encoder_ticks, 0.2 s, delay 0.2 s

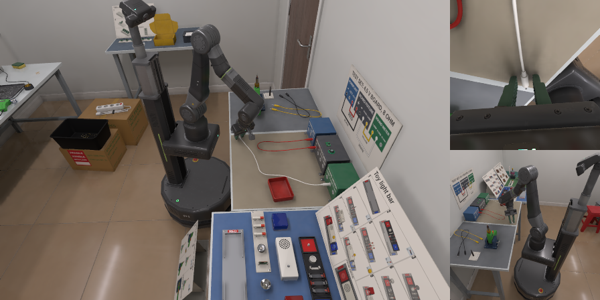R joints 18 26 103 13 73 -155, 345 -106 815, -27 32 -91, -76 -65 0, 25. Torso joints 304. Base. Camera 562 -1129 1699, -21 70 -68, 97 23 -6
2249,2338,3219,2200,2879,287,25,304,0,0,2048

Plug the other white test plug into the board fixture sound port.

2247,2325,3212,2199,2898,293,0,304,0,0,2048
